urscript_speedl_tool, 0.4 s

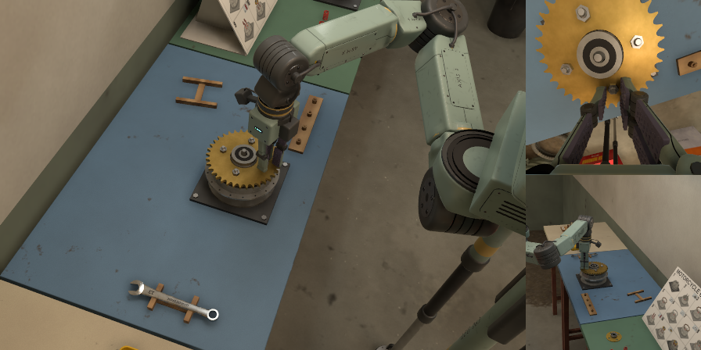R 74 797 661, 0 100 0, 64 0 77, 18. Base. Camera 903, 6 79 61, 100 -8 0

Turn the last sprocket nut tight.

speedl(in_tool([0.003, 0.005, -0.001, 0.01, 0.00, -1.05]), a=5)
rq_move(216)
set_base([0.000, 0.000, 0.000])
